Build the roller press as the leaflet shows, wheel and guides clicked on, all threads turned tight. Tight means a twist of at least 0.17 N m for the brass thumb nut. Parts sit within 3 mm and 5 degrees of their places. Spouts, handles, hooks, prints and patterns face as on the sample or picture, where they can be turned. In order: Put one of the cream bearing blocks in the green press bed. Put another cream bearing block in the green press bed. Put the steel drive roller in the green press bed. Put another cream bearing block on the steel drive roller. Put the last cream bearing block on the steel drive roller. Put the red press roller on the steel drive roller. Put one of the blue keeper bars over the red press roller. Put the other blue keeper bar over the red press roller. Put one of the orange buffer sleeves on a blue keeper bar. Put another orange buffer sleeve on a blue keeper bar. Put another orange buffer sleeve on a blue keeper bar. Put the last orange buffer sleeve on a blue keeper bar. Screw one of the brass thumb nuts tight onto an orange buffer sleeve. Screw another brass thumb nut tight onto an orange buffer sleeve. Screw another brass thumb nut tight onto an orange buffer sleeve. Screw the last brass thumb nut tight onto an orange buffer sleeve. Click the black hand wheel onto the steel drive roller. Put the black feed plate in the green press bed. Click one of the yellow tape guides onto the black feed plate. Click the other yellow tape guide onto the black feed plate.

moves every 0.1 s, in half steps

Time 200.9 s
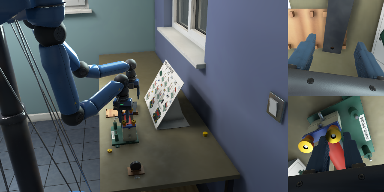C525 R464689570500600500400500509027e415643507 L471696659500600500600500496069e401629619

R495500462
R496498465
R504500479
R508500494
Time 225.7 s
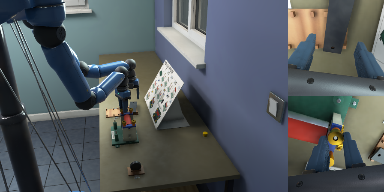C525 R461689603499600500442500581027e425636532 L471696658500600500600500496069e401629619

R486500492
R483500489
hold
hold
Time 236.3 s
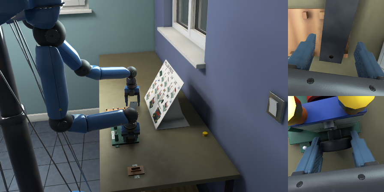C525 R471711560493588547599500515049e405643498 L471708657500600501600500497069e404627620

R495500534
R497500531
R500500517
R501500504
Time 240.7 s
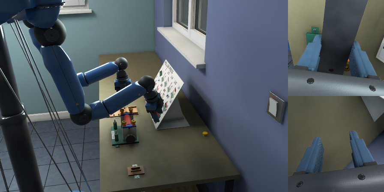C525 R511674556524592531530462588047e425641507 L460682617500600500600500506049e384639602

R541472495486472480500 L477502401497492500500
R541472495486472480500 L475502400499492499500
R542474497486472480500 L474504401500494500500
R544474495484474482500 L474506401499494501500
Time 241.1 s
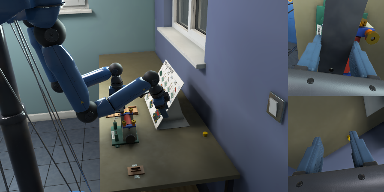C525 R521668554531591527505470595047e431640509 L454683595501600500599499512049e377641596

R541472495481474482500 L477514404499494501500
R541472495483472480500 L480526412500494500500
R541474495484472482500 L485554444
R541474495483474483500 L493578476
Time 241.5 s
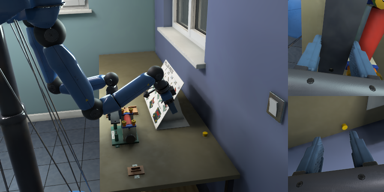C525 R530662553539589522481484597047e437638512 L450692580500600501599500515049e372642593

R540474497482476485500 L500570494
R538480498482476485500 L500546500
R527496498487482487500 L501522501
R514512497493490493500 L500506500
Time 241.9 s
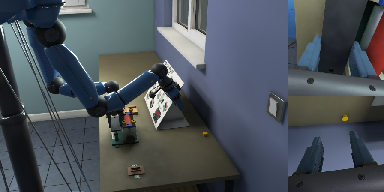C525 R537660553544588519465498594047e442636513 L451701579500600500599500515049e372642593

R506510497
hold
R500500500500500500500
hold
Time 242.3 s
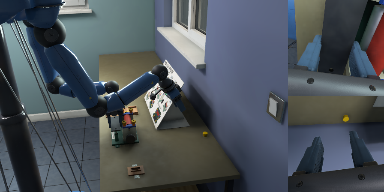C525 R538661552544588518464499593047e442636513 L450701579500600500599500515049e371642593

hold
L500500500497500500500
L500502497
L499506499
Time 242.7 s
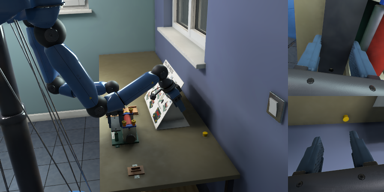C525 R538661553544588518464499593047e442636513 L450701579500600499599500515049e371642594

L499508499
L499508499
L500508500
L500510500
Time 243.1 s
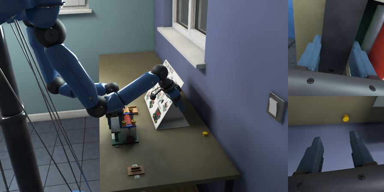C525 R538661553544588518464499593047e442636513 L450703579500600499599500515049e371642594

L500508500
L500508500
L500508500
L500508500
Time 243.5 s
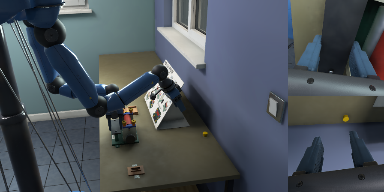C525 R538661553544588518464499593047e442636513 L450705579500600499599500515049e372642594

L500508500
hold
hold
hold
L500500500500498500510
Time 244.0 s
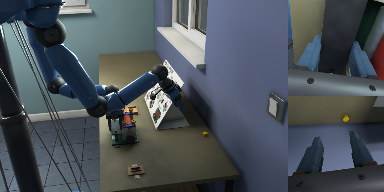C525 R538661553544588518464499593047e442636513 L450706579500600499599500515049e372642593

hold
L499500499
hold
hold
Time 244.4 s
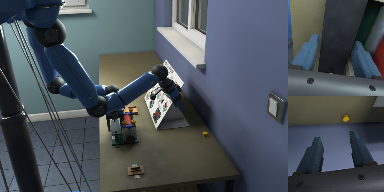C525 R538661553544588518464499593047e442636513 L450707579500600499599500516059e372642593

hold
L500486500
L500462500
L499442501
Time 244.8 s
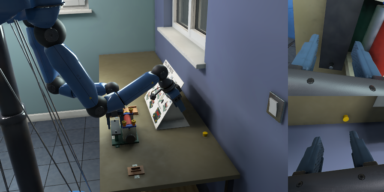C525 R538661553544588518464499593047e442636513 L450701579500600499599500516059e371642593

L499428504
L500428517501502499489
L502436541501502496500
L502450566503502494500
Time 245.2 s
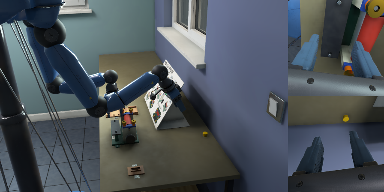C525 R538661552544588518464499593047e442636513 L451686585503600500599497515059e371642594

L502466589506504491500
L502476600507504490500
L504478602507504490500
L504476602507504490500
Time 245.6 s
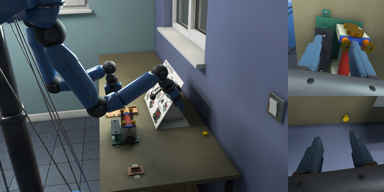C525 R538661553544588518464499593047e442636513 L451680607510599503599489512048e369643596

L502476603506504491500
L501478602507504493500
L501478602506504494500
L498476602504504496500
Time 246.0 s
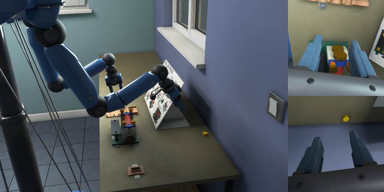C525 R538661552544588518464499593047e442636513 L451676627515599506598484508048e371642600

L496476603504504499500
L496476600503504500500
L495476599501504501500
L492476599500504503500
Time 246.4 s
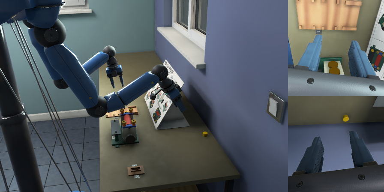C525 R538661553544588518464499593047e442636513 L450670653516599506599484505048e377641607

L491476600500504506500
L489476599499504507500
L488476598497504509500
L487476599497504511500
